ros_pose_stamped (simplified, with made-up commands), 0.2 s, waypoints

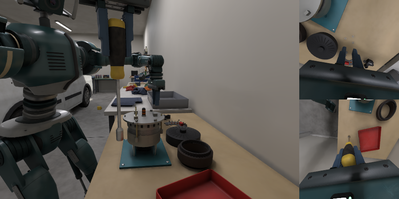R 469 -261 364, -1 1 -100, 76 66 0, 29. L 446 212 164, 0 0 -100, -59 80 0, 20. Base. Camera 595 -518 327, -24 95 -19, 97 24 0
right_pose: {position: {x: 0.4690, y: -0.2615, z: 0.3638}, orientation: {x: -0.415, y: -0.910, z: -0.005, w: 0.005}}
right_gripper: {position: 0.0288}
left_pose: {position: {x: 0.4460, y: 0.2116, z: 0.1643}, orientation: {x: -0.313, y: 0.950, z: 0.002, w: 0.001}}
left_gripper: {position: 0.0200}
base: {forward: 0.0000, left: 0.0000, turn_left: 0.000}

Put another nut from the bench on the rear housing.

right_pose: {position: {x: 0.4688, y: -0.2612, z: 0.3646}, orientation: {x: -0.415, y: -0.910, z: -0.005, w: 0.005}}
right_gripper: {position: 0.0000}
left_pose: {position: {x: 0.4477, y: 0.2407, z: 0.1098}, orientation: {x: -0.489, y: 0.872, z: 0.002, w: -0.001}}
